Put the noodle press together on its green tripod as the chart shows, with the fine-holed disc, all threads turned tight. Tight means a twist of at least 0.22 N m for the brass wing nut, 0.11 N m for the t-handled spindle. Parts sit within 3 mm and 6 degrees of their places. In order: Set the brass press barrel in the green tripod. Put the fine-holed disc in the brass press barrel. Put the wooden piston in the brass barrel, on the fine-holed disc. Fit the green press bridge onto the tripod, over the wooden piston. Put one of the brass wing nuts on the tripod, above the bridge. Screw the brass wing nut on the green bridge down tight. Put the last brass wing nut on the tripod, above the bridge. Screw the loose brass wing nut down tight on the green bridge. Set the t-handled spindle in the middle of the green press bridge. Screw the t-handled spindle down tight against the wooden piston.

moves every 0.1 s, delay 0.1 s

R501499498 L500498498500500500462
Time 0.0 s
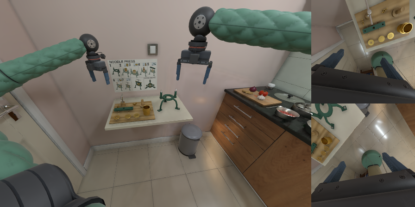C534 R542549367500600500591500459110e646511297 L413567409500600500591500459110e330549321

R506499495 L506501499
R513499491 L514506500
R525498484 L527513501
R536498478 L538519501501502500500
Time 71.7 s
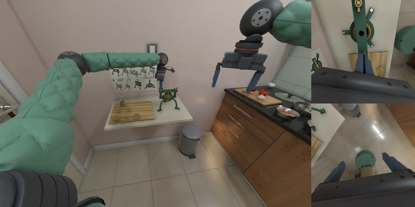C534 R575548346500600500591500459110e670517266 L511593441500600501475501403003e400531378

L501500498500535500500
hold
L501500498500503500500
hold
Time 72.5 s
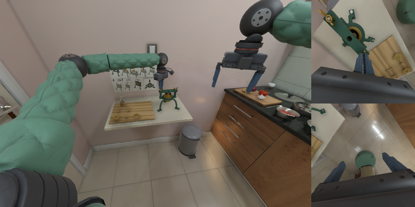C534 R575548346500600500591500459110e670517267 L511593441500600501430501428015e400534378

hold
hold
L500498497
L501497488
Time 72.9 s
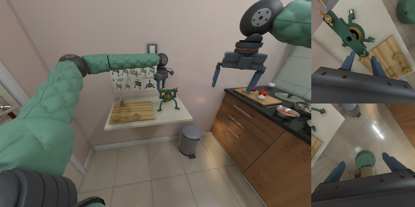C534 R575548346500600500591500459110e670517266 L511593441500600500430501428048e400534378

L501497479500499500500e501498500
L500497476500496500500
L498497479500494500500
L493498483500492500500
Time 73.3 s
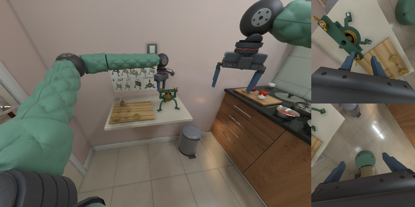C534 R575548346500600500591500459110e670517266 L511593434500600501432501427048e397532377

L488499488500492500500
L484499496499491500500
L482498502499491501500
L484498509500491501500
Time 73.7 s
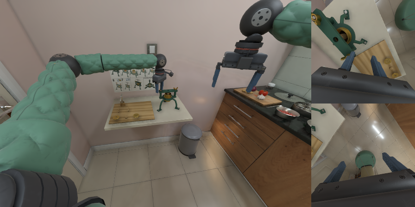C534 R575548346500600500591500459110e670517267 L507593430501600500441501419048e392533375

L488499513500492500500e504500502
L496499515500492500500
L505498515500492500500
L512498512500491500500
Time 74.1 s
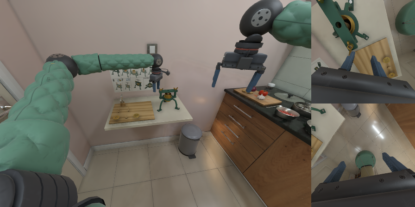C534 R575548346500600500591500459110e670517267 L502593435500600500451500413048e390533374

L516498508501491500500
L522498500501491500500
L524498493501492500500
L522498487500492500500
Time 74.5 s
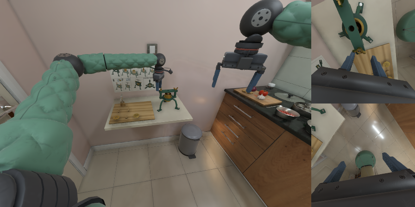C534 R575548346500600500591500459110e670517266 L508593439500600500463500407048e397532377

L517498484500492500500e516497505
L508498482500492500500
L501497480501492500500
L493498483500492500500
